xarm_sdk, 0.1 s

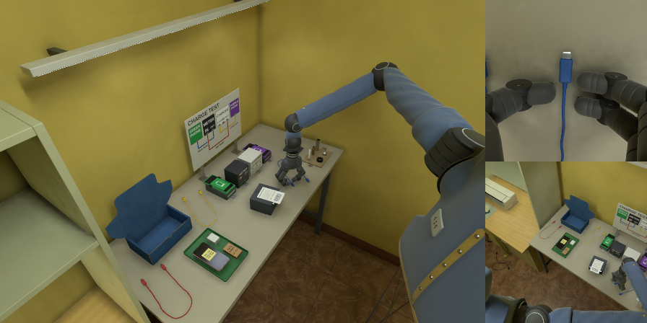R 541 -664 2, 0 0 -100, 86 51 0, 20, tips 0 -22 158, 15 20 160, -15 20 160. Base. Camera 502 498 1047, 19 -76 -62, -98 -21 -4
arm.set_servo_cartesian([540.5, -664.1, 1.8, -179.9, 0.1, 120.5])
arm.set_gripper_position(113)
arm.move_thumb(0.0, -22.3, 158.2)
arm.move_index(15.2, 20.4, 159.6)
arm.move_middle(-15.2, 20.4, 159.6)
base.move(0.0, 0.0, 0.0)

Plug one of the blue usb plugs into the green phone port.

arm.set_servo_cartesian([540.1, -664.8, 2.0, -179.9, 0.1, 120.5])
arm.set_gripper_position(85)
arm.move_thumb(0.0, -17.3, 159.2)
arm.move_index(15.2, 17.4, 160.6)
arm.move_middle(-15.2, 16.5, 160.6)
base.move(0.1, -0.1, 0.0)
